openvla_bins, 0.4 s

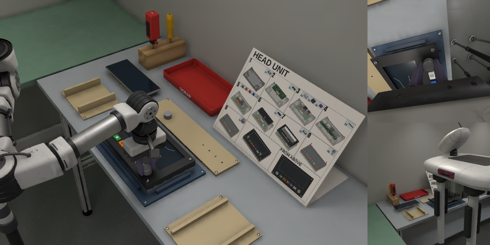R -106 130 1199, -1 76 65, -81 38 -45, 27. Base. Camera 1804, 1 -76 -65

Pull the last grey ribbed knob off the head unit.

128 125 125 128 128 128 0 128 128 128
